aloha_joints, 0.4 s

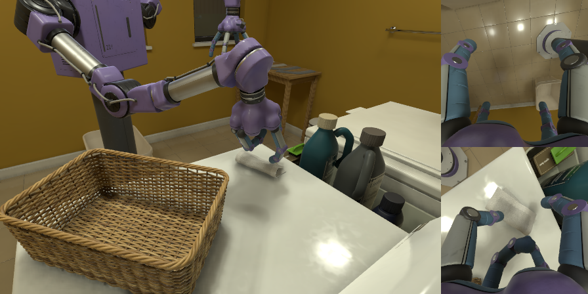R joints 51 5 63 73 -138 79, 754 -238 70, 10 27 -96, 92 -40 -2, 70, tips 0 -45 179, 84 0 179, 0 45 179, 26 0 114. L joints -6 132 121 -76 76 -87, 444 405 227, 0 0 -100, 0 -100 0, 195, tips 0 110 179, 110 0 179, 0 -110 179, -110 0 179. Camera 870 -865 427, -31 82 -48, 93 36 1
[-0.106, 2.308, 2.104, -1.327, 1.328, -1.514, 1.00, 0.000, 0.110, 0.179, 0.110, 0.000, 0.179, 0.000, -0.110, 0.179, -0.110, 0.000, 0.179, 0.893, 0.091, 1.093, 1.271, -2.403, 1.387, 0.36, 0.000, -0.045, 0.179, 0.084, 0.000, 0.179, 0.000, 0.045, 0.179, 0.026, 0.000, 0.114]

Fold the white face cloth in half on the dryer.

[-0.106, 2.307, 2.104, -1.328, 1.328, -1.514, 1.00, 0.000, 0.110, 0.179, 0.110, 0.000, 0.179, 0.000, -0.110, 0.179, -0.110, 0.000, 0.179, 0.915, 0.101, 1.055, 1.321, -2.421, 1.233, 0.36, 0.000, -0.045, 0.179, 0.085, 0.000, 0.179, 0.000, 0.045, 0.179, 0.026, 0.000, 0.113]
